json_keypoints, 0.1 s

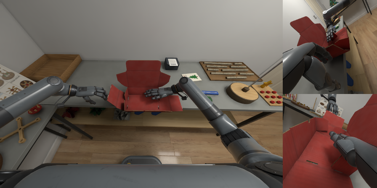R 514 -118 794, -16 34 -93, 20 93 31, 28, tips 59 103 74, 33 142 97, 6 153 102, -22 144 97. L 469 269 874, 10 -28 -95, -30 90 -30, 63, tips 17 -7 124, 27 -85 125, 6 -88 124, -16 -90 121. Base. Head 0 52. Camera 123 0 1370, 62 0 -78, 0 -100 0
{"right": {"points": [533.8, -158.5, 904.6, 509.4, -140.0, 786.1, 519.0, -95.3, 800.9], "thumb": [58.7, 102.9, 74.3], "index": [33.3, 142.3, 96.9], "middle": [5.6, 152.5, 101.6], "ring": [-21.9, 144.1, 96.6]}, "left": {"points": [457.3, 303.5, 988.3, 456.3, 307.0, 861.4, 481.6, 232.0, 886.3], "thumb": [16.9, -7.4, 124.5], "index": [27.1, -85.4, 124.9], "middle": [5.6, -88.2, 124.4], "ring": [-16.5, -90.3, 120.8]}, "base": [0.0, 0.0, 0.000], "head": [0.000, 0.899]}

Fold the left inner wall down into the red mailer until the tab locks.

{"right": {"points": [520.6, -153.2, 894.7, 506.5, -142.1, 773.6, 514.5, -96.7, 786.3], "thumb": [58.4, 103.0, 74.3], "index": [33.3, 142.4, 96.7], "middle": [5.6, 152.7, 101.5], "ring": [-21.7, 144.1, 96.7]}, "left": {"points": [459.0, 303.6, 987.3, 456.6, 310.5, 859.3, 484.1, 228.7, 886.3], "thumb": [16.9, -3.4, 123.5], "index": [27.4, -90.0, 124.9], "middle": [5.6, -90.4, 124.4], "ring": [-16.8, -89.7, 120.8]}, "head": [-0.001, 0.897]}
